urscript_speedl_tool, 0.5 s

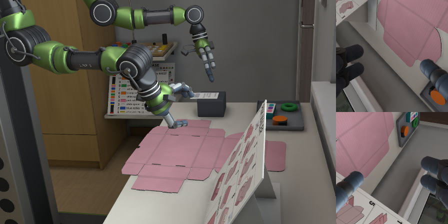R 16 432 1129, 60 51 62, 19 -84 51, 66, tips 0 -42 145, 12 41 147, -12 41 147. L 125 435 1492, 16 63 -76, 9 76 65, 65, tips 0 42 146, 12 -40 147, -12 -40 147. Base. Camera 1390, -3 36 93, 100 8 0

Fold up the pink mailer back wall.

speedl(in_tool([0.016, -0.073, 0.045, 0.00, 0.00, 0.00]), a=5) # right
rq_move(121) # right
set_thumb([0.000, 0.000, 0.000]) # right
set_index([0.000, 0.000, 0.000]) # right
set_middle([0.000, 0.000, 0.000]) # right
speedl(in_tool([0.016, 0.066, 0.054, 0.00, 0.00, 0.00]), a=5) # left
rq_move(121) # left
set_thumb([0.000, 0.000, 0.000]) # left
set_index([0.000, 0.000, 0.000]) # left
set_middle([0.000, 0.000, 0.000]) # left
set_base([0.000, 0.000, 0.000])
